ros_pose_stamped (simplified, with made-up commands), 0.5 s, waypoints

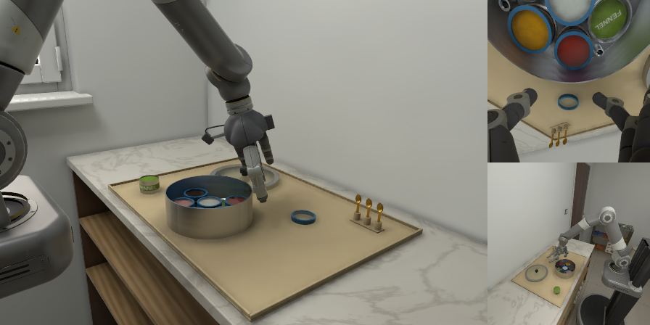R 611 9 959, 19 -20 -96, 65 76 -3, 87, tips 0 -62 176, 30 120 161, 0 48 178, -30 125 157. Base. Camera 25 -630 1300, 61 73 -32, 77 -64 1
pose: {position: {x: 0.6114, y: 0.0095, z: 0.9589}, orientation: {x: 0.344, y: 0.928, z: -0.063, w: 0.126}}
gripper: {position: 0.0873}
thumb: {thumb_x: 0.0000, thumb_y: -0.0621, thumb_z: 0.1758}
index: {index_x: 0.0303, index_y: 0.1204, index_z: 0.1608}
middle: {middle_x: 0.0000, middle_y: 0.0484, middle_z: 0.1780}
ring: {ring_x: -0.0303, ring_y: 0.1246, ring_z: 0.1570}
base: {forward: 0.0000, left: 0.0000, turn_left: 0.000}

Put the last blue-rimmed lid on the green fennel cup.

pose: {position: {x: 0.6320, y: -0.0086, z: 0.9480}, orientation: {x: 0.431, y: 0.897, z: -0.049, w: 0.086}}
gripper: {position: 0.0690}
thumb: {thumb_x: 0.0000, thumb_y: -0.0530, thumb_z: 0.1758}
index: {index_x: 0.0303, index_y: 0.1243, index_z: 0.1575}
middle: {middle_x: 0.0000, middle_y: 0.0404, middle_z: 0.1781}
ring: {ring_x: -0.0303, ring_y: 0.1236, ring_z: 0.1580}
